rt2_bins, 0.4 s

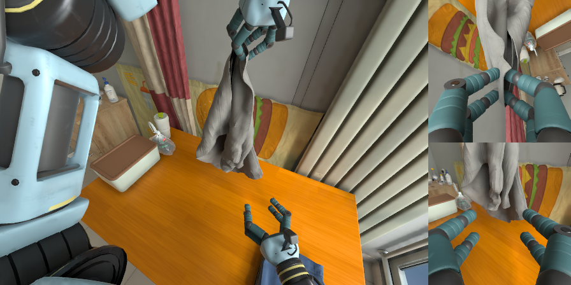R 375 4 296, 79 60 -12, 61 -79 1, 61, tips 19 -39 131, 19 39 131, -19 39 131, -19 -39 131. L 550 151 656, 41 40 -82, -69 72 0, 0, tips 18 10 129, 19 -6 128, -19 -8 129, -19 8 129. Base. Head 25 42. Camera 129 35 746, 67 31 -67, 42 -91 0

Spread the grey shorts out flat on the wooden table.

0 125 140 126 132 125 112 118 128 128 128 128 128 128 128 128 128 128 128 128 144 105 128 129 126 138 255 128 128 128 128 128 128 128 128 128 128 128 128 128 128 128 128 128
